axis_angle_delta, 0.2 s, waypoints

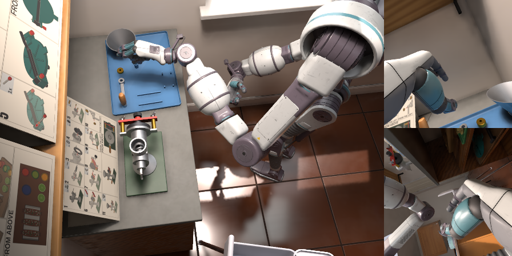R 287 129 762, -60 42 68, 13 89 -43, 20, tips 21 30 153, 22 87 155, 8 54 93. L 728 352 1029, 71 28 -65, -52 -42 -75, 36, tips 21 -19 153, 22 -97 154, 8 -54 93. Base. Camera 56 1025 2225, 21 -39 -90, -87 -49 0

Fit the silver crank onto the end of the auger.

right position: 0.0 0.0 0.0; gripper: 2.0; thumb: 0.0 0.0 0.0; index: -0.1 0.0 0.0; middle: 0.0 0.0 0.0
left position: 0.5 0.4 -1.9; rotation: -0.57 0.38 0.72 9.0; thumb: 0.0 0.0 0.0; index: 0.0 0.0 0.0; middle: 0.0 0.0 0.0
base: 0.0 0.0 0.0
